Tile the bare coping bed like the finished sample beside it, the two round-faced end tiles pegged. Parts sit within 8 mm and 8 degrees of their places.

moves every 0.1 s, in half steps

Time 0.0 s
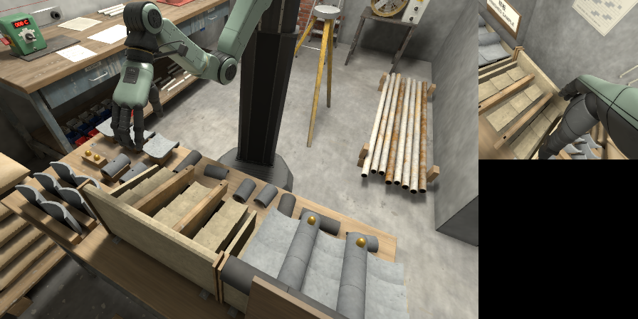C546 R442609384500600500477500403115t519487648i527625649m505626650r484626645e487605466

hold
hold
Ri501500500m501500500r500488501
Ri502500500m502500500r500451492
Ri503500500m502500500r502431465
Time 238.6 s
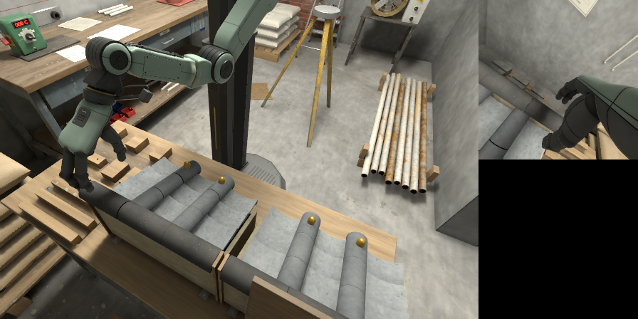C546 R422615355497600499452498412089t519502649i531610650m508611650r486549579e484593445

R532444564
R526456553
R519468536
R513482521
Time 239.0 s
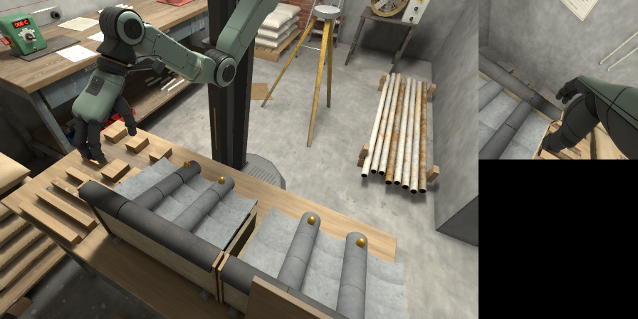C546 R427605366497600499452498412090t519502649i531610650m508611650r486549579e486597449

hold
R501498502
hold
hold
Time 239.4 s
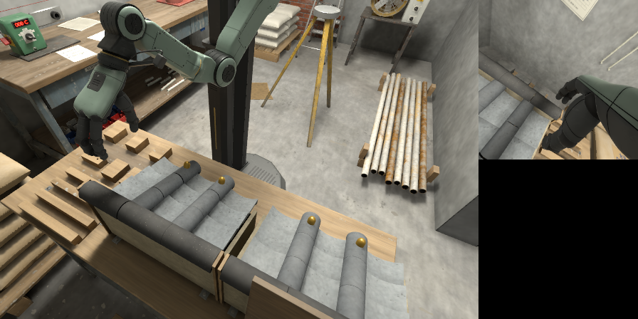C546 R428604367498600500452499412090t519502649i531610650m508611650r486549579e486597449

hold
R500500500
hold
hold
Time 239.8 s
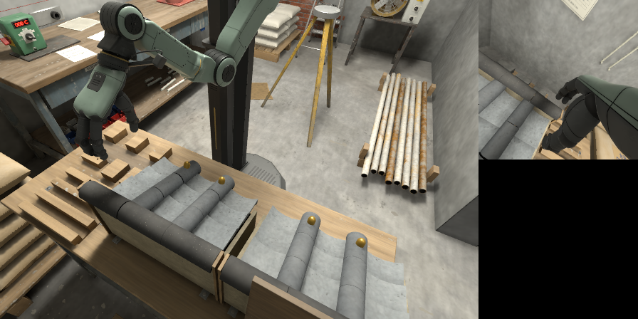C546 R428604367498600500452499412090t519502649i531610650m508611650r486549579e485597449

hold
hold
hold
hold
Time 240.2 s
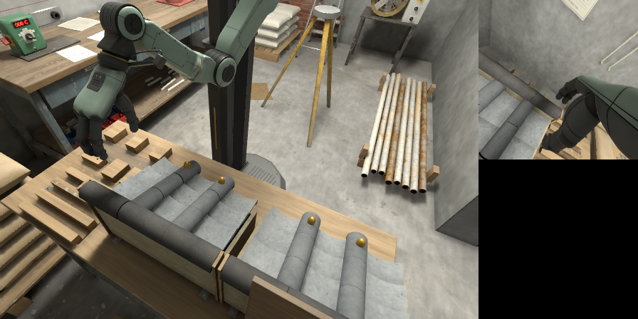C546 R428604367498600500452499412090t519502649i531610650m508611650r486549579e485597449

done
